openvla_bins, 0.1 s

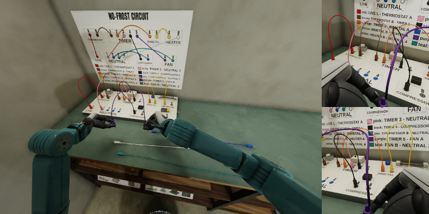R -67 86 495, -70 45 56, 18 -65 74, 1, tips 15 36 124, 16 59 125, 7 45 64. L -230 78 503, 58 26 77, 57 54 -62, 0, tips 15 -36 125, 16 -58 127, 7 -45 64. Base. Camera 525, 0 -75 -66

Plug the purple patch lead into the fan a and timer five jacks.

128 128 128 128 128 128 1 128 128 128 128 128 128 128 128 128 128 128 128 128 128 128 0 128 128 128 128 128 128 128 128 128 135 115 124
